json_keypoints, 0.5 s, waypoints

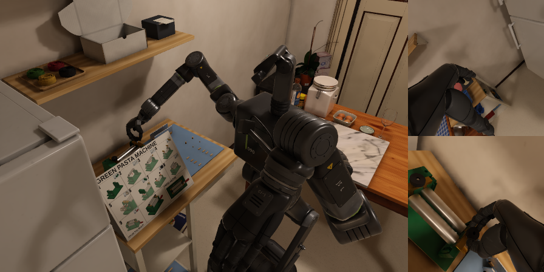R 261 -654 156, -1 0 -100, 55 -84 -1, 19, tips 15 28 124, 24 62 125, 6 63 126, -10 42 56, -22 42 51. L 514 322 622, 0 0 -100, -100 0 0, 96, tips 15 12 123, 21 -106 124, 4 -106 125, -13 -107 122, -28 -104 102. Base. Camera 746 514 1090, -50 -62 -61, -77 63 -2
{"right": {"points": [261.9, -653.4, 276.2, 249.7, -637.1, 156.3, 271.4, -670.1, 156.1], "thumb": [15.2, 28.2, 124.2], "index": [24.1, 62.4, 125.4], "middle": [6.3, 62.9, 125.5], "ring": [-10.1, 42.1, 56.0], "little": [-22.0, 41.9, 50.7]}, "left": {"points": [514.1, 321.2, 742.0, 455.9, 321.6, 622.1, 571.9, 321.6, 621.9], "thumb": [15.0, 12.0, 123.1], "index": [21.1, -105.7, 124.2], "middle": [4.0, -106.2, 125.3], "ring": [-12.5, -106.9, 121.5], "little": [-28.1, -104.4, 102.2]}, "base": [0.0, 0.0, 0.000]}

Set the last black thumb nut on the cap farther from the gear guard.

{"right": {"points": [262.1, -653.4, 265.5, 254.0, -643.4, 145.6, 267.4, -663.9, 145.5], "thumb": [16.1, 37.7, 122.1], "index": [23.5, 58.1, 124.0], "middle": [6.0, 58.7, 123.1], "ring": [-10.5, 41.6, 56.6], "little": [-21.5, 41.5, 50.9]}, "left": {"points": [514.2, 321.2, 742.0, 456.1, 321.7, 622.0, 572.1, 321.6, 621.9]}, "base": [0.1, 0.1, 0.000]}
